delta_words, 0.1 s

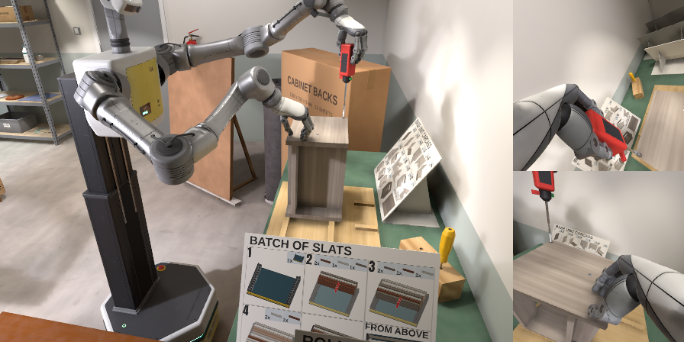R 120 433 1131, 11 93 34, 97 -3 -24, 24, tips 15 31 134, 24 70 136, 7 71 135, -12 72 130. L 324 238 1306, 7 100 -2, -68 6 73, 35, tips 12 -10 136, 25 -60 136, 4 -62 137, -12 -53 132. Base. Camera 1509, -1 45 89, 100 3 0

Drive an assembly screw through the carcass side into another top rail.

R down 14 tipaway 1 tipleft 2 open 1t500500500i500500500m500500500r497512505 L right 2 down 4 near 1 tipaway 0 close 15t492452490i494530483m502520490r500500500 B500500500
